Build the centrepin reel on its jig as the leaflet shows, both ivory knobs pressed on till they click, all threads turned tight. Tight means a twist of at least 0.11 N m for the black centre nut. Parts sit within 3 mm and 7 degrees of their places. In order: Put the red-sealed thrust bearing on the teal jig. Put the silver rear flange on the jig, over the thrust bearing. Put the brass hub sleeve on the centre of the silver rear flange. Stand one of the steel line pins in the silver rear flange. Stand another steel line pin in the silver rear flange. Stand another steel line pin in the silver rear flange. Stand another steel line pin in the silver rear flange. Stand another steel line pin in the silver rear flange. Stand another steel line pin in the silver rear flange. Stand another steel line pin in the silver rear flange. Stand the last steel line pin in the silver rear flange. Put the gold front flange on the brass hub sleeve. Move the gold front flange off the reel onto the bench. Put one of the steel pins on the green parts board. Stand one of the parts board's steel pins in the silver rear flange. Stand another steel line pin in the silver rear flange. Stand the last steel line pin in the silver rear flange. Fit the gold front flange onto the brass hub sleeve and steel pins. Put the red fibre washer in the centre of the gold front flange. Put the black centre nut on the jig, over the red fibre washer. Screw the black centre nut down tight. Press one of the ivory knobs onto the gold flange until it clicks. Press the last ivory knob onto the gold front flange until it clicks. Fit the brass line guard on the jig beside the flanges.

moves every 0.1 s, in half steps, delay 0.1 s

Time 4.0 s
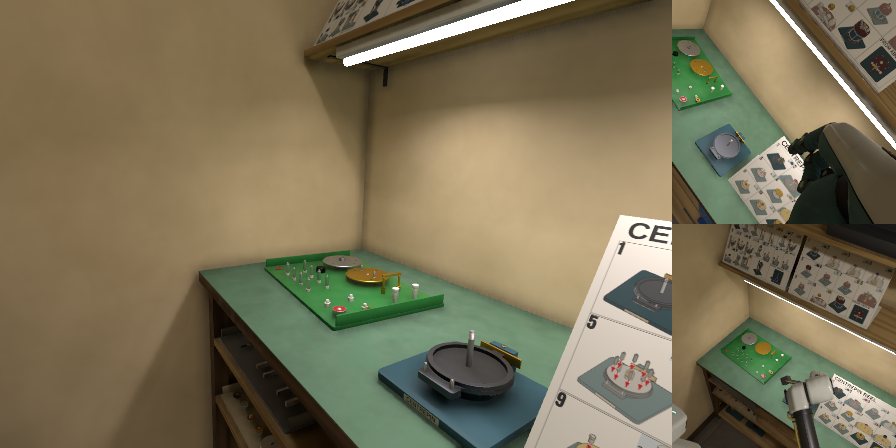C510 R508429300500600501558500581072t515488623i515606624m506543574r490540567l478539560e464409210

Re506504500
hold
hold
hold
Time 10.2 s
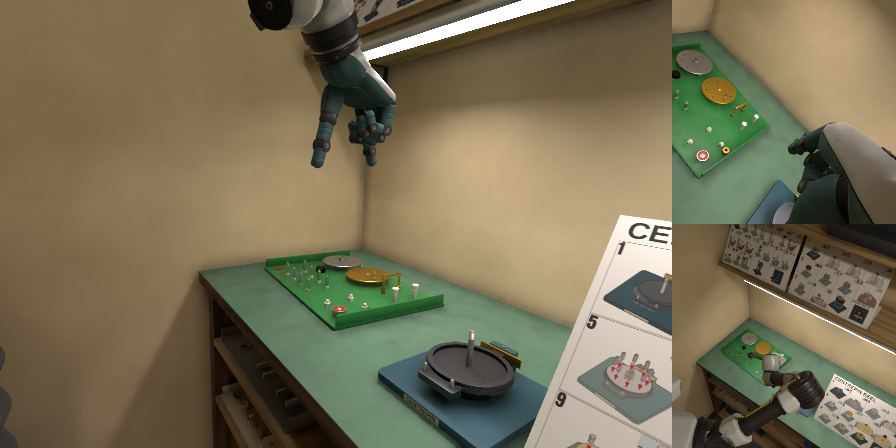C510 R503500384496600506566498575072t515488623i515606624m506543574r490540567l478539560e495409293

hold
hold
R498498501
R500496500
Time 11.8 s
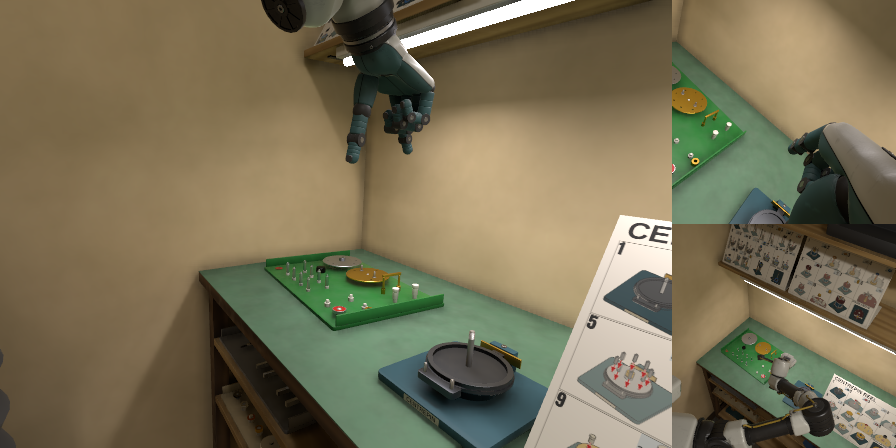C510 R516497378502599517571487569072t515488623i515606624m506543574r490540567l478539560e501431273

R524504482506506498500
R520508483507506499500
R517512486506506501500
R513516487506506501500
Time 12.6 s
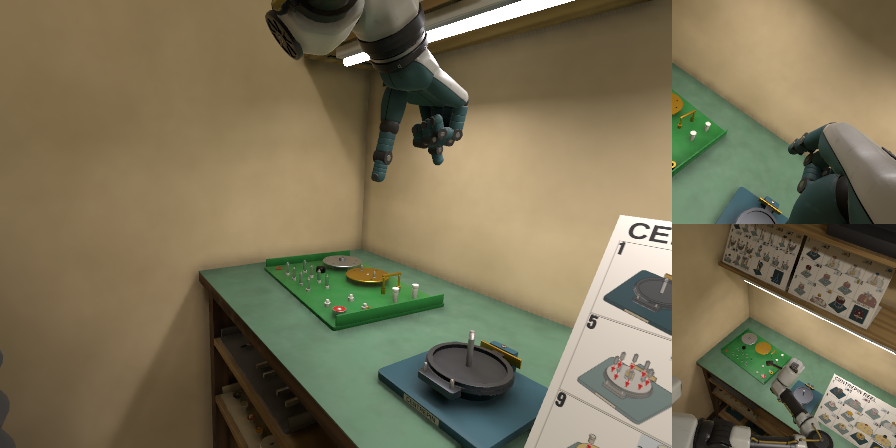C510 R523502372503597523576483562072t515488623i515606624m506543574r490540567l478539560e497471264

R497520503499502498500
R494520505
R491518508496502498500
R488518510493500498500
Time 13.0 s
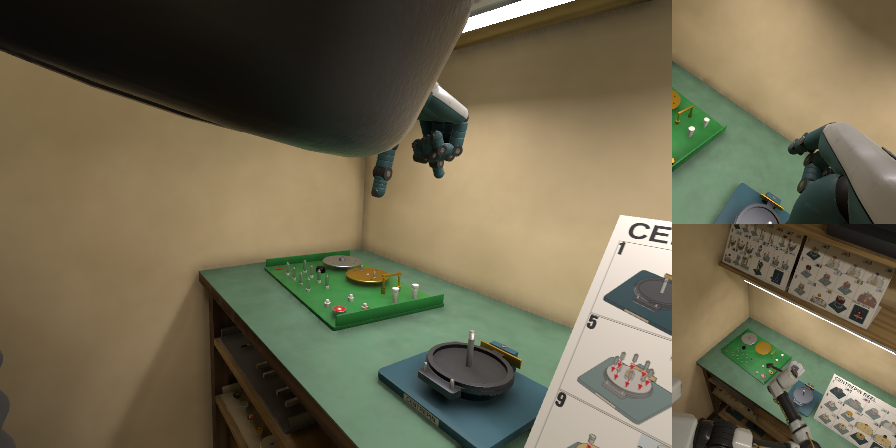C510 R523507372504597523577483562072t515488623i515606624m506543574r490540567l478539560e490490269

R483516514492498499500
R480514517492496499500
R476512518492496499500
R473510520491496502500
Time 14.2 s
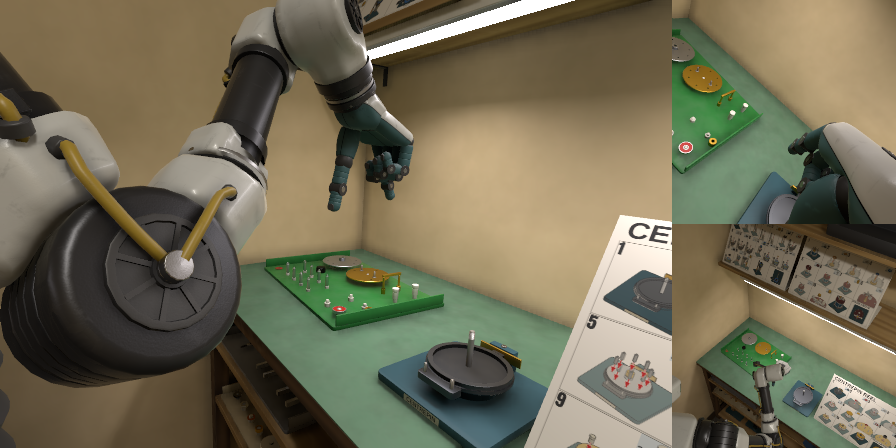C510 R508513381498600509569495572072t515488623i515606624m506543574r490540567l478539560e467519305

R477496514497494503500
R482496510498494501500
R487498506498496501500
R491498502
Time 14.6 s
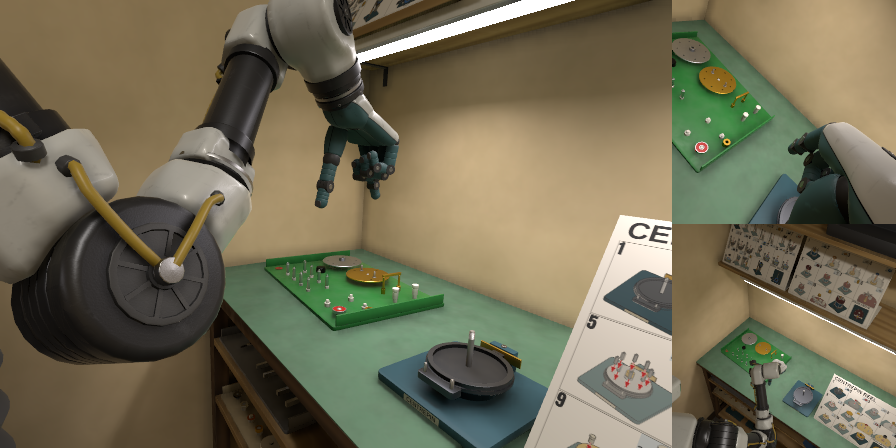C510 R504513383496600507567498575072t515488623i515606624m506543574r490540567l478539560e464520310

hold
R496496501
hold
hold
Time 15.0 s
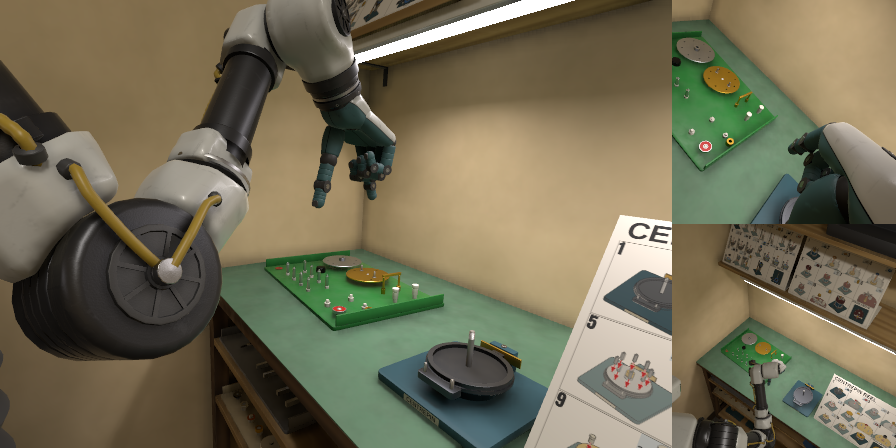C510 R503513384496600506566498575072t515488623i515606624m506543574r490540567l478539560e463520310

R496506508t500502501i500498501
R497520518t500512502i500489502
R497542537501500502500t500512501i500488501
R498560551t500512501i500490500
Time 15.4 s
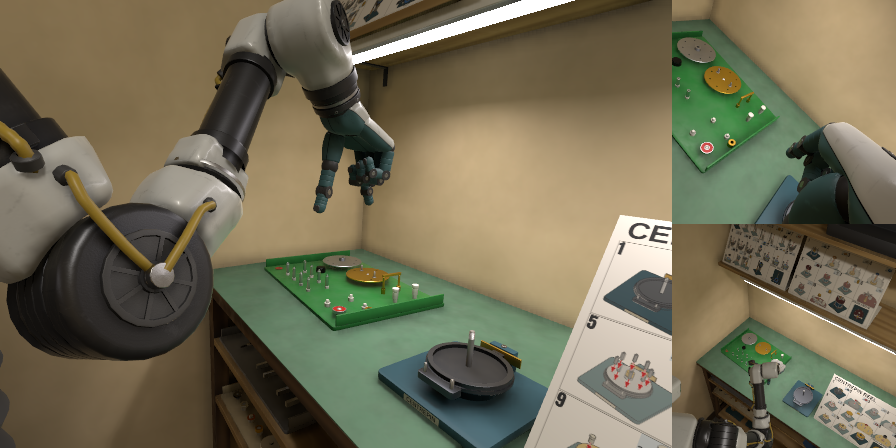C510 R503517387495600506566498575058t515496624i515595627m506543574r490540567l478539560e460522313

R498578564503500503500t500507500i500495497
R497586572503500503500i500491488
R497590575503500503500t500501497i501488482
R497590575503500503500t500505493i501490486
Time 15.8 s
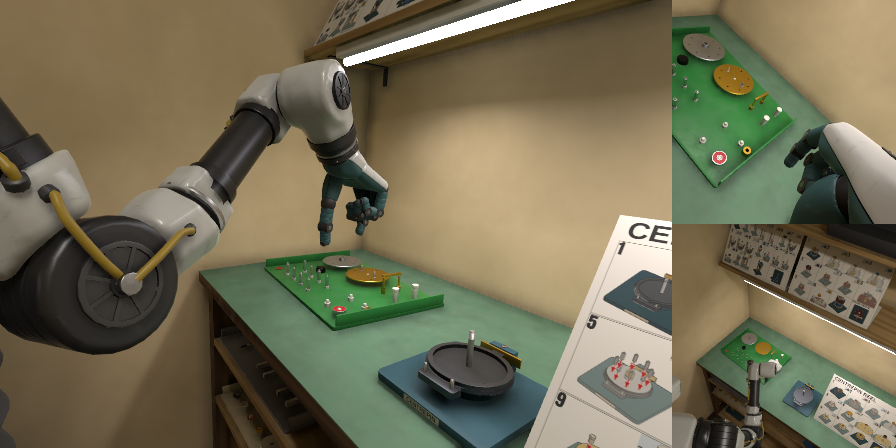C510 R503534400492599507566500575043t515504624i516580614m506543574r490540567l478539560e450524321

R497592572t500511485
R497592572504502502500t500510484i500497498
R497592572504502502500t501510489i500496500
R497590572t499499502i500496499r500500499
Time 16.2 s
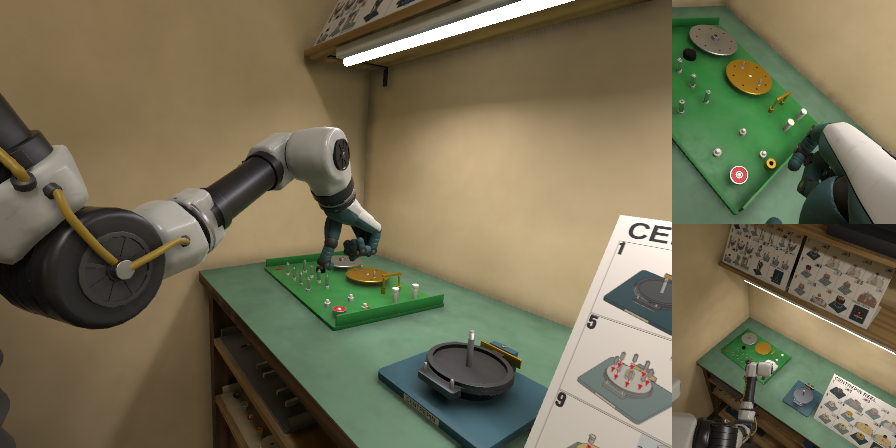C510 R503552415490599509566500575027t516517608i516574607m506543574r490540567l478539560e445522329

R497580559503500500500t500506501i502490498m500500498r500500498l501500498
R497568547503500500500t500502498i500500499m500501500r500501500l501500500
R499548524t501509494i501496498m500500499r500501498l500500499
R499530508t501513493i501491496m500500497r500500497l500500497
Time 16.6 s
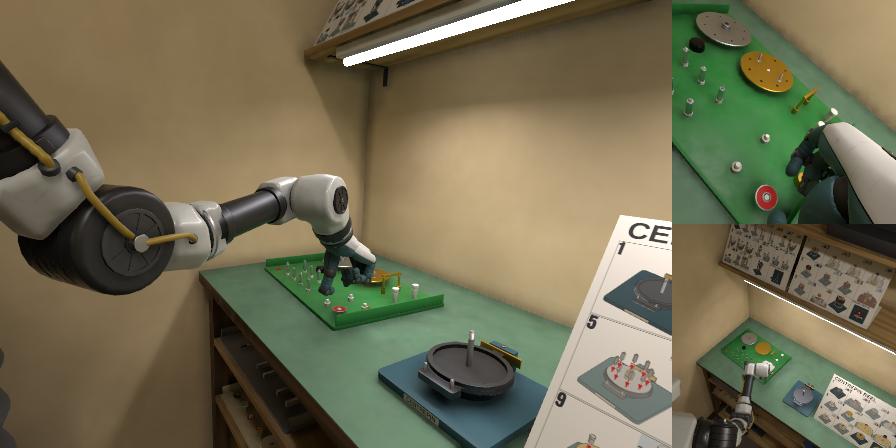C510 R503566425489599509566500575020t516522607i517570606m506544573r490540565l479539559e445518337

R499516498t500499500i499503502m500500501r500500501l500500501
R499508498l500500502
R497502500500500500500l500500502
Rm500500501
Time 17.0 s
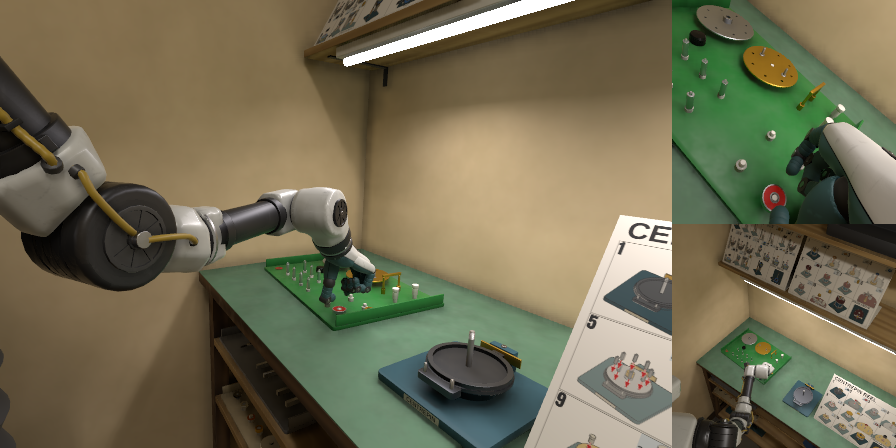C510 R503569425489599510566500575021t516522607i517572608m506544574r490540566l479539560e445518337

hold
hold
R499502498
R500510500
R502520499
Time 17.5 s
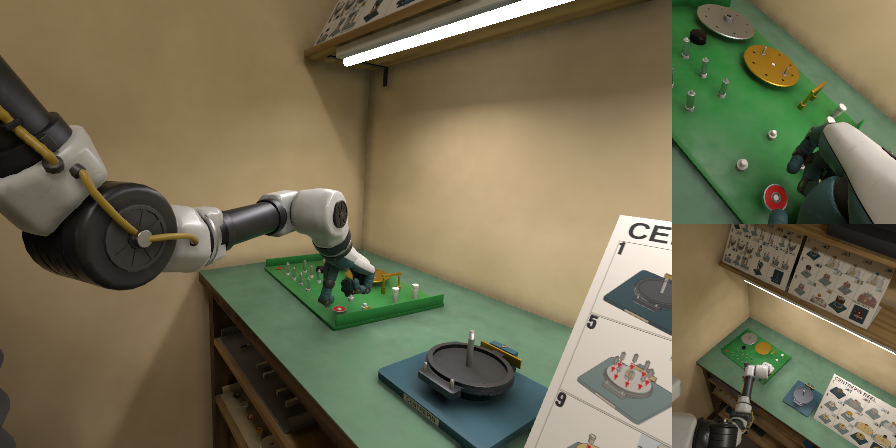C510 R503571425489599510566500575022t516521607i517572608m506544574r490540566l479539559e445518337

R500522500
R499522498
R497514500
R497506500
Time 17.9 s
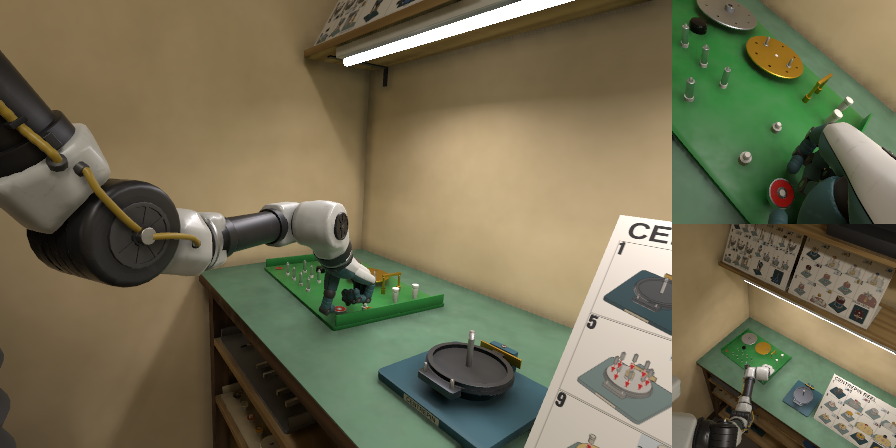C510 R503575425489599510566500575022t516521607i517572608m506544574r490540566l479539559e445518337

hold
hold
Rt501505500i501495500
hold
Ri501495500
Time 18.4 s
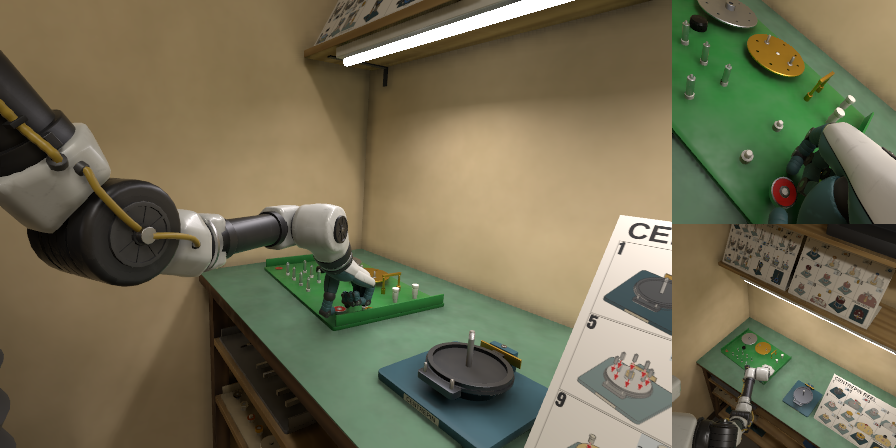C510 R503576425489599510566500575017t517525607i517569608m506544574r490540566l479539559e445517338

Ri500495500
Rt500502500i500495500
Ri500499500
Rt500500499i500498499m500500499r500500499
Rt500502498i501496498m500500497r500500497l500500497
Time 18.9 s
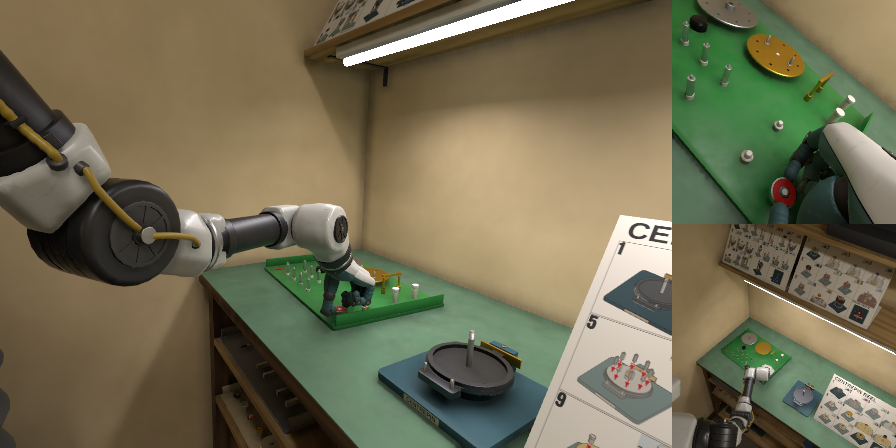C510 R503576425489599510566500575013t517526607i517566608m506544574r490540566l479539559e445517338

Rl501500497
Rt501504499i501495498m500500497r500500497
Rt500503499m500500497r500500497l501501498
Rt500502499i500496499m500500497l500500498
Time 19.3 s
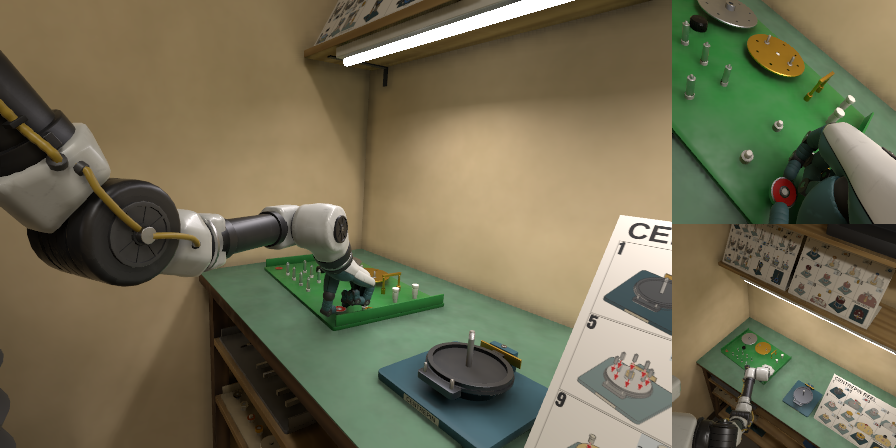C510 R503575425489599510566500575013t517527607i518565608m506544571r490540563l479539557e445517338

Rt500501499m500500497r500501498l500500498
Rl500500499
R499492498
R499480498m500500501
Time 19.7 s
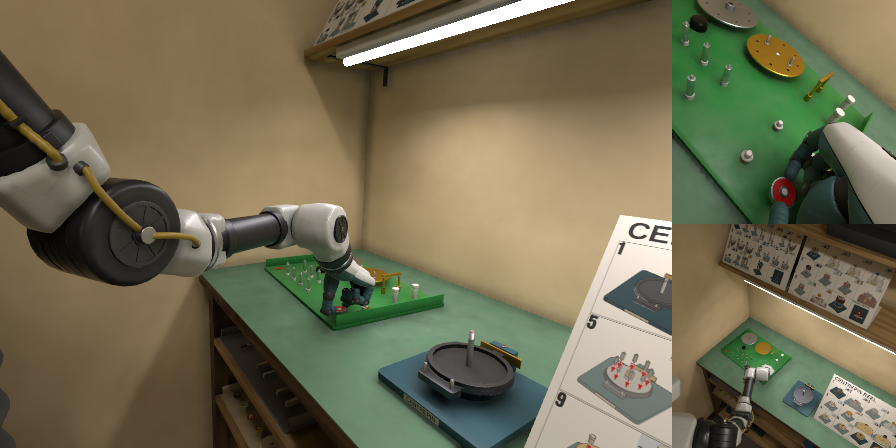C510 R503575425489599510566500575013t517527607i517565608m506544567r491541560l479540554e445517338

R507464489500506500500
R523452471500516500500
R539450450499528498500
R550456435499536498500
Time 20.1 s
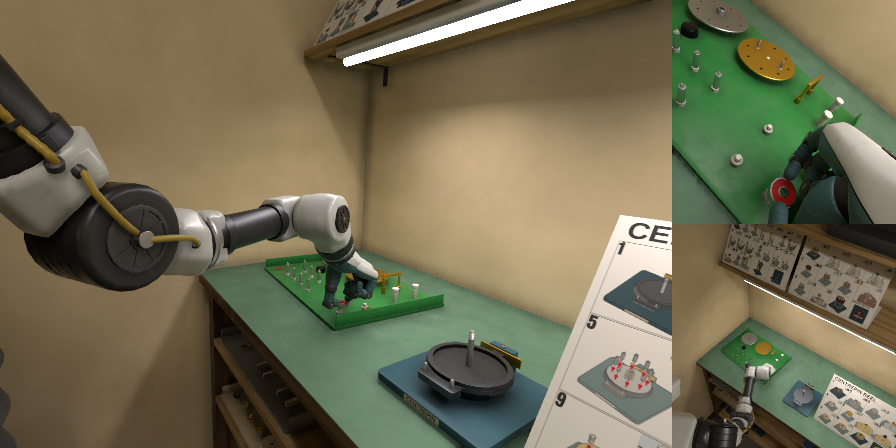C510 R506569421490599510571500570013t518526607i517565608m506544568r491541560l479540554e446519334

R558462429499540498500
R561468426497540500500
R559470427497540500500t500502499i501496498m500500499
R559470427499542498500
